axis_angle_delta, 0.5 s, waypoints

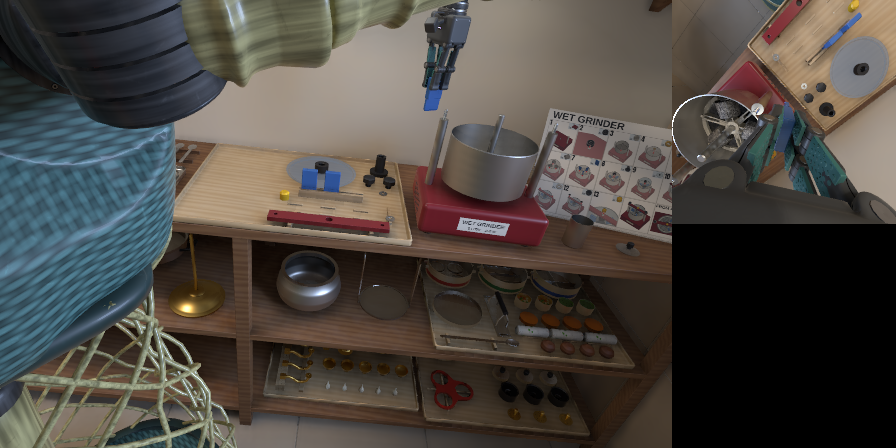R 858 -126 347, -1 0 -100, 39 92 0, 13. Base. Camera -118 -574 581, 69 49 -54, 63 -77 10

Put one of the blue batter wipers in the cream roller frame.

position: 7.6 -8.9 -0.3; rotation: 0.01 -0.03 1.00 16.3; gripper: 0.0
base: 0.0 0.0 0.0
